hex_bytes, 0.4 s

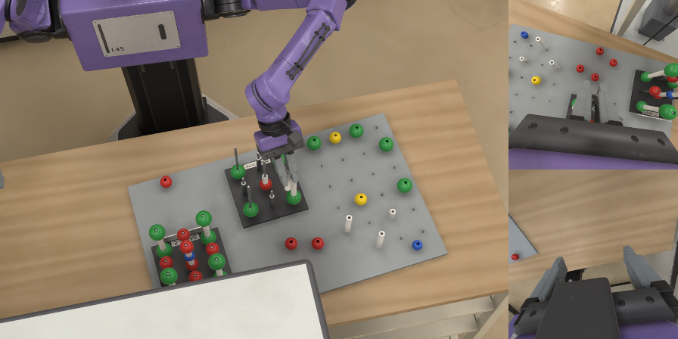R -663 1453 744, 0 100 0, -99 0 -12, 94. L 14 1501 771, 19 84 -52, -94 0 -35, 13. Base. Camera 2542, -4 88 47, 100 4 0

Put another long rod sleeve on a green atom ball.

8008008008008008000006ADAB77877BB7F086AED2800800800
